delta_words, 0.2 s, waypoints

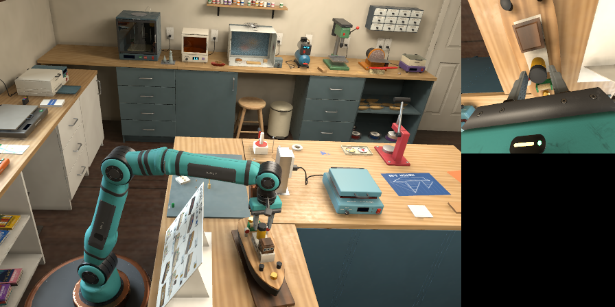R 178 943 1084, 0 100 0, -98 0 -22, 43. Base. Camera 1127, 3 51 86, 100 -6 0

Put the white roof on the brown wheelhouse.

R up 9 tipaway 0 B500500500
